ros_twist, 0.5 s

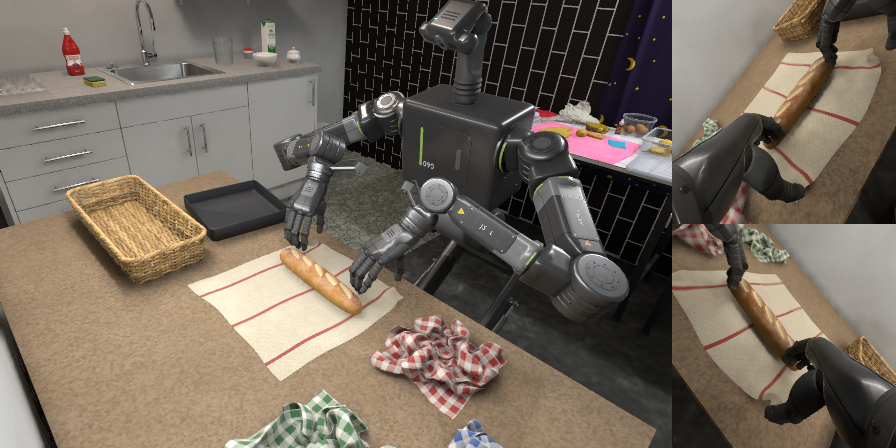R 432 -124 43, 1 1 -100, 92 38 1, 74, tips 15 2 124, 21 91 125, 4 91 125, -12 92 121, -28 92 108. L 431 100 44, 1 -1 -100, -91 42 -1, 80, tips 15 1 124, 21 -94 125, 4 -95 125, -12 -95 122, -28 -95 107. Base. Camera 1006 583 603, -59 -64 -50, -75 66 4

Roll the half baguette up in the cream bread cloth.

right_twist: {linear: {x: -0.003, y: 0.013, z: 0.004}, angular: {x: 0.00, y: -0.01, z: -0.31}}
right_gripper: {position: 0.074}
right_thumb: {thumb_x: 0.000, thumb_y: 0.000, thumb_z: 0.000}
right_index: {index_x: 0.000, index_y: 0.000, index_z: 0.000}
right_middle: {middle_x: 0.000, middle_y: 0.000, middle_z: 0.000}
right_ring: {ring_x: 0.000, ring_y: 0.000, ring_z: 0.000}
right_little: {little_x: 0.000, little_y: 0.000, little_z: 0.000}
left_twist: {linear: {x: 0.001, y: -0.008, z: 0.001}, angular: {x: 0.01, y: 0.00, z: 0.27}}
left_gripper: {position: 0.080}
left_thumb: {thumb_x: 0.000, thumb_y: 0.000, thumb_z: 0.000}
left_index: {index_x: 0.000, index_y: 0.000, index_z: 0.000}
left_middle: {middle_x: 0.000, middle_y: 0.000, middle_z: 0.000}
left_ring: {ring_x: 0.000, ring_y: 0.000, ring_z: 0.000}
left_little: {little_x: 0.000, little_y: 0.000, little_z: 0.000}
cmd_vel: {linear: {x: 0.000, y: 0.000}, angular: {z: 0.000}}
